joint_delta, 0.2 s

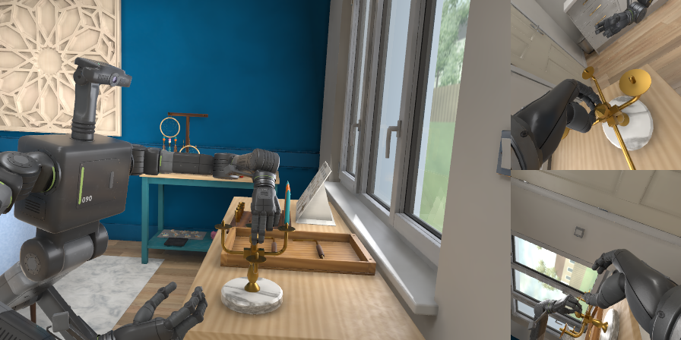R joints 64 59 -87 75 -129 -57 -52, 585 -280 167, 11 90 42, 99 -15 5, 50, tips 15 14 125, 24 79 125, 6 79 125, -10 40 66, -21 39 59. L joints 95 28 -76 76 97 -66 -21, 600 56 176, 0 0 -100, -41 91 0, 0, tips 4 -45 117, 23 -62 125, 6 -56 123, -10 -43 56, -22 -42 51. Torso joints 196. Base. Camera 939 -849 499, -36 92 -14, 93 37 5

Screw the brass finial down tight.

R499502501504501501498499t500500500i500500500m500500500r500501500l500500500 L500505500508501497502500t513490497i498515495m499507496r500500500l501501500 B500500500
